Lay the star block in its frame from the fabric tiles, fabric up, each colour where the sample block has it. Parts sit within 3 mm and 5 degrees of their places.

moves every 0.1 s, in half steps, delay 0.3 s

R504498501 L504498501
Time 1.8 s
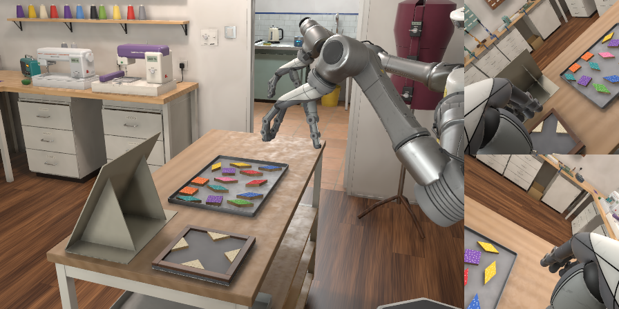C520 R551592651500600500414500550104t509490633i525612635m507613635r489613631e637563695 L539583499500600500586500450104t509510633i525388635m507387635r489387631e606590437

hold
R501500496496502501500
R500500490489504504500e502506502
R497502483480504509500e503506505
R494502477472506511500e507504507
R493500468465510512500e505512507
R492496462457514513500e509510510
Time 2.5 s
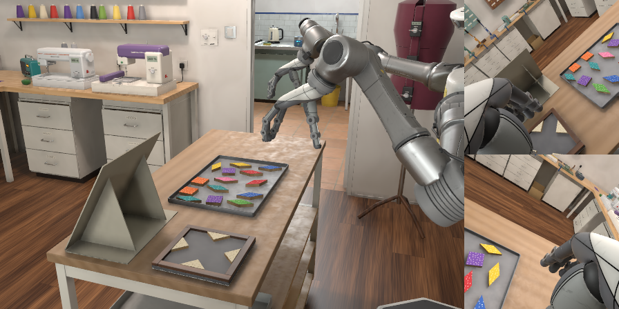C520 R550592649498600494414501552104t509490633i525612635m507613635r489613631e637563695 L539583499500600500586500450104t509510633i525388635m507387635r489387631e606590437

R493492456447518513500e512510512
R494486454437520512500e514516515
R492476452427524510500e515524517
R492466454419528509500e521520520
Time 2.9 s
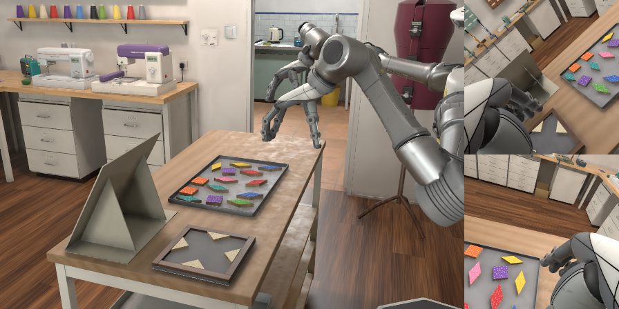C520 R548592640488594467419510558104t509490633i525612635m507613635r489613631e639564697 L539583499500600500586500450104t509510633i525388635m507387635r489387631e606590437

R493456458410532505500e523518520
R494442466401536499500e523526520
R493430481393538494500e525524520
R492424499386540489500e530524523
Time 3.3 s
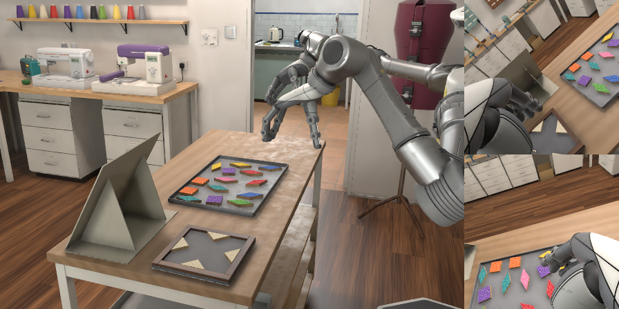C520 R545585628473563427429538559104t509490633i525612635m506613635r489613631e642567701 L539584499500600500586500449104t509510633i525388635m507387635r489387631e606590437

R490418521379542481500e529526521
R491416541370540476500e531530521 Le500496500
R494418546361534472500e529532519
R502430527357522468500e514534511
